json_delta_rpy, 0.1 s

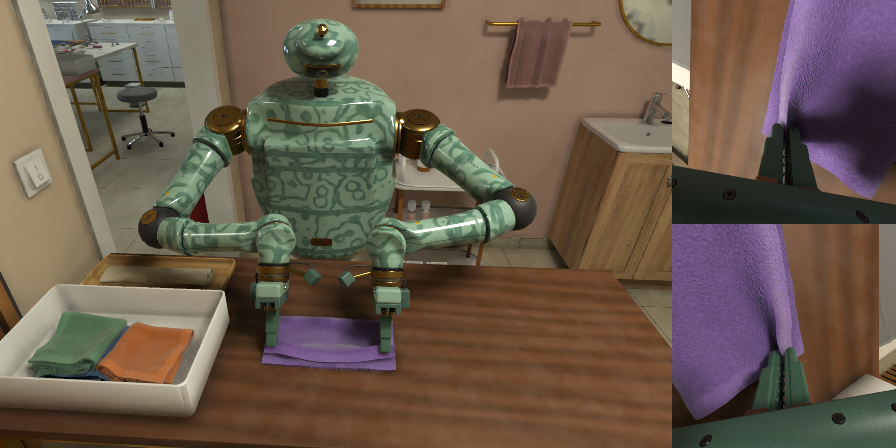R 520 -68 32, 49 0 -87, 87 0 49, 4. L 523 160 31, 50 0 -87, -87 -1 -50, 4. Base. Camera 1153 99 686, -86 -5 -51, -6 100 0

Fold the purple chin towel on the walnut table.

{"right": {"position": {"x": 0.3, "y": 0.0, "z": 0.4}, "rotation": {"roll": 0.0, "pitch": 0.2, "yaw": 0.0}, "grip": 0.16}, "left": {"rotation": {"roll": 0.0, "pitch": 0.2, "yaw": 0.0}, "grip": 0.16}}
